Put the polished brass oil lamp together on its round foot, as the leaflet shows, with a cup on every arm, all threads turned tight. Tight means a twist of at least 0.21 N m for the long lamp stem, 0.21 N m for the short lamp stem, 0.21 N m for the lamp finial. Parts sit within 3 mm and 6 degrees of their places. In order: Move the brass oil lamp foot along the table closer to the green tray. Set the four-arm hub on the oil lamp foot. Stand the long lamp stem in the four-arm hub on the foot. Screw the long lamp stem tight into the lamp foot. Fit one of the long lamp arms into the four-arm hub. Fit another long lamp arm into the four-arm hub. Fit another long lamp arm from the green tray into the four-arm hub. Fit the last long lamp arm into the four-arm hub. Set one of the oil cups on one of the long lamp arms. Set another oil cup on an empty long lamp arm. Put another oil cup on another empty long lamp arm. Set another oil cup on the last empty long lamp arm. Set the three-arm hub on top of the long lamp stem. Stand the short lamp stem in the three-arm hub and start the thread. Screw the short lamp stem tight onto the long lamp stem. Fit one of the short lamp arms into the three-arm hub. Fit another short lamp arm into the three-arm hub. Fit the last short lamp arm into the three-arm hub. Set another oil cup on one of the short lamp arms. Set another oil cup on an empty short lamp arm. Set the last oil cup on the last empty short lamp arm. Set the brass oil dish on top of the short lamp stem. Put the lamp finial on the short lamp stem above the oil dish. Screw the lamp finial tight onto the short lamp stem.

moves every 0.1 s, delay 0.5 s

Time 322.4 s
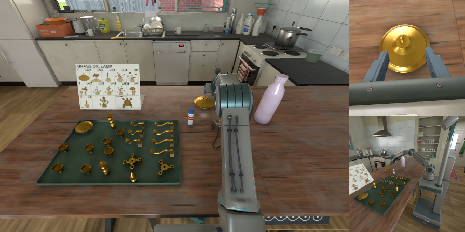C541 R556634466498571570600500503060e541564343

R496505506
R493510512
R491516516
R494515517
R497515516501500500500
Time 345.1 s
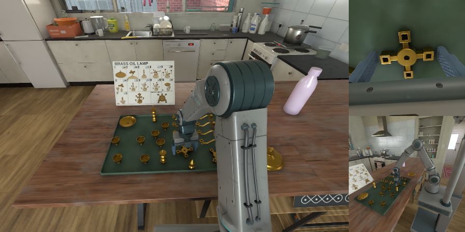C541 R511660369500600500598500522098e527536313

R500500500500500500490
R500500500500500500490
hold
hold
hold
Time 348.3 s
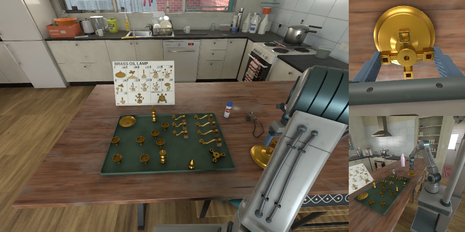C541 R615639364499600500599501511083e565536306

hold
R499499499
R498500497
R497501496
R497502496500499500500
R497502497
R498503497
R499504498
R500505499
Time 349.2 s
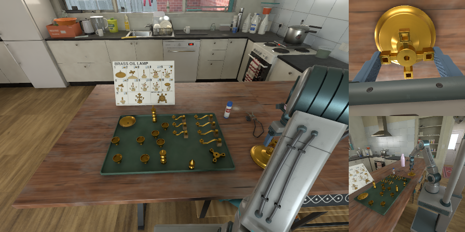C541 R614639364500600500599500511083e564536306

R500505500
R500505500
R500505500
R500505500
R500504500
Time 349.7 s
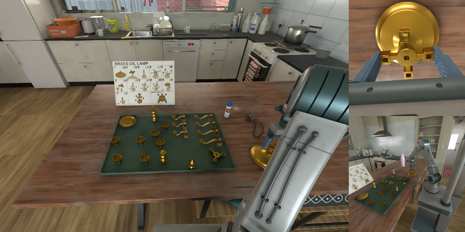C541 R613641362500600500599500512083e564536305

R500504500
R500505500
R500505500
R500505500
R499505500
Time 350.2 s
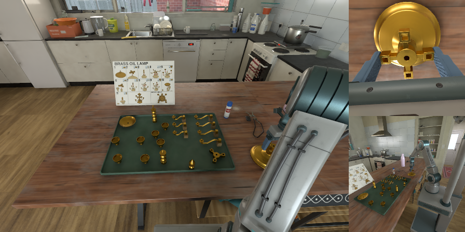C541 R613644362500600500599500512083e565537306

R499505500
R500505500
R500505500
R500505500
R500503500
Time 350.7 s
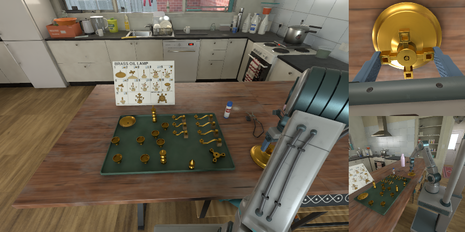C541 R613646362500600500599500512083e566537307

hold
hold
R500499500
hold
hold
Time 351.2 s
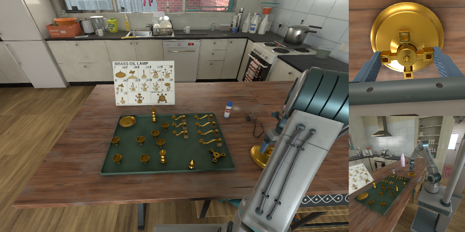C541 R613649362500600500599500512083e566538309

hold
R500500500500500500515
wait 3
R500495500
R499483500
R492470503501500499500
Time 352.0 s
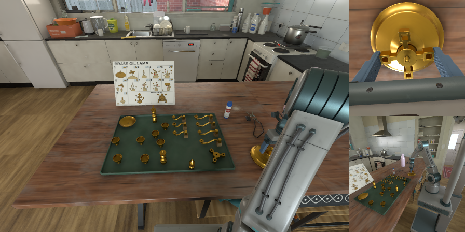C541 R613649362500600500599500512097e567538309

R477462510502500500500
R460461518503500500460
R448466524503500501460
R440474527504499501460
R437480529504499501480
R436484530504500500500
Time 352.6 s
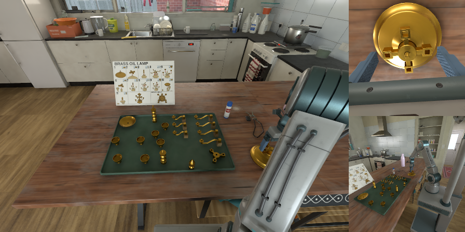C541 R612643363500600501599500512098e564536306

R435486531504500501500
R435489531505500501500
R435491531505499501500
R434493530505499501500
R434494531505500501500
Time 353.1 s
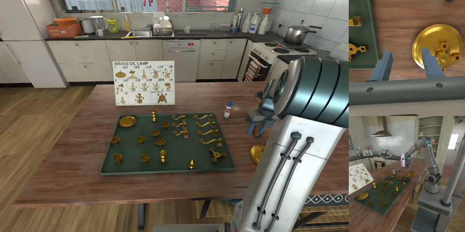C541 R587628374499600507599500513048e552530300

R434494531505500501500
R434495530504500501500
R434497530504499501500
R435498531505499501500
R435499531505499501500
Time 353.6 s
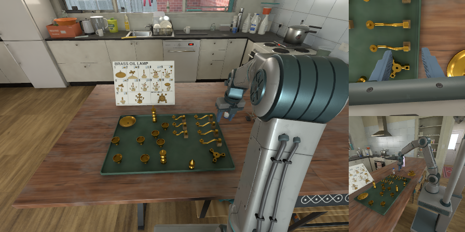C541 R551622390498599515599500513048e541530302

R434500531505500501500
R433501531505500500500
R434502530505500500500
R434503530505499501500
R436504531505499501500
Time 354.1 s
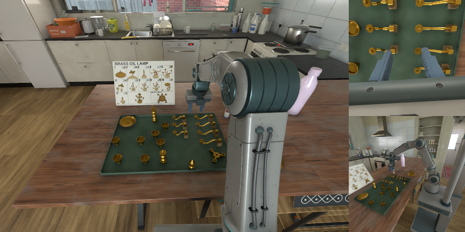C541 R521620404497598522599500514048e533533309

R440507529505499501500
R452510522504500501500
R468510515503500501500
R486505507
R496501503
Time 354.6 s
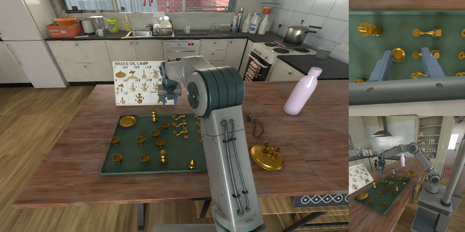C541 R485621421496595530599499514048e515546324

hold
hold
hold
hold
R501500499
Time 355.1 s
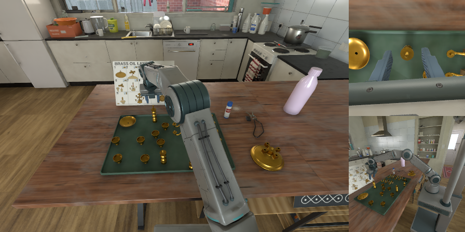C541 R467625429495594534599500514048e507555330

hold
R502500500
hold
hold
hold
R498509499
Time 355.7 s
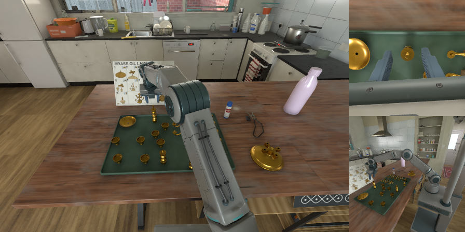C541 R467625429495594534599500514048e507555330

R498519498
R498527498
R499526499
R500525500
R501525500
R501524500
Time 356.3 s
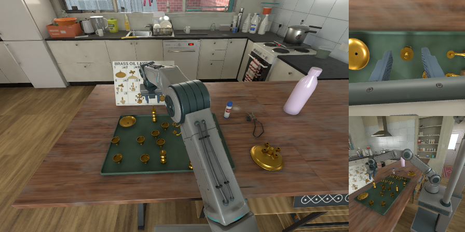C541 R467627429495594534599500514048e506556331

R501522500
R500513500
R500505500
hold
R500500500500500500460
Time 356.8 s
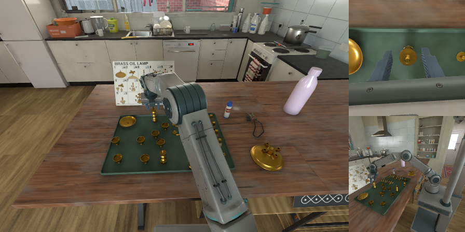C541 R467640428495594534599500515048e505559333

R500500500500500500460
R500500500500500500460
R500500500500500500490
R500500500500500500490
R500500500500500500490
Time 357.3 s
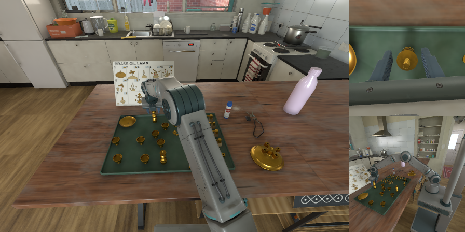C541 R467645428495594534599500515048e505560333

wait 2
R504486498
R510473496
R526461489
R542460480
R555465475500501500500
R560472473
R563480472
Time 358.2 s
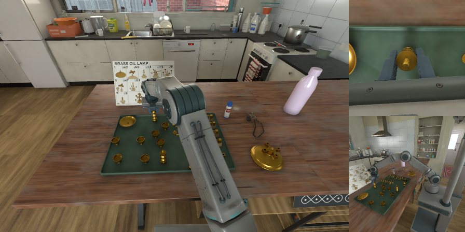C541 R469640428495594534599500514030e507557331

R564483471500501500500
R565486471
R564488471
R564490471499501500500
R564491471
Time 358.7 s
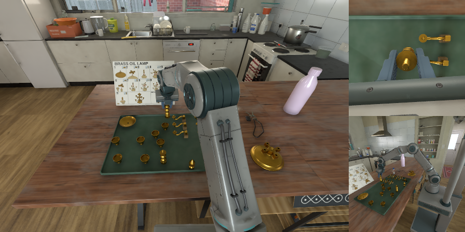C541 R491626418495594534599500514030e518543321

R565492471
R565494471500501500500
R565495470
R564496470
R564497471
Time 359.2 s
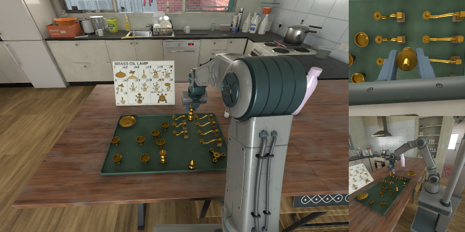C541 R526620402495594534599500512030e535530302

R564498471500501500500
R565499471
R565499470
R565500470500501499500
R565502471
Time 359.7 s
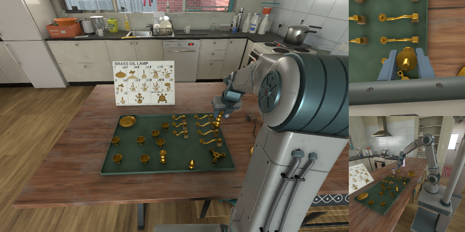C541 R558618388495594534599501512030e543526290

R564504471500501500500
R561506472500501500500
R551508477
R537509483
R519506491
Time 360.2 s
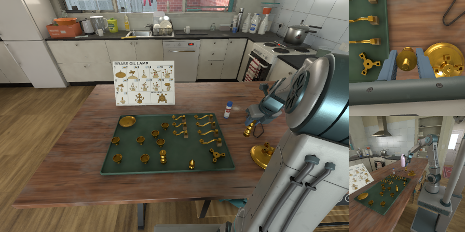C541 R587618375496594535599500510030e548525286

hold
hold
R499499500
hold
hold
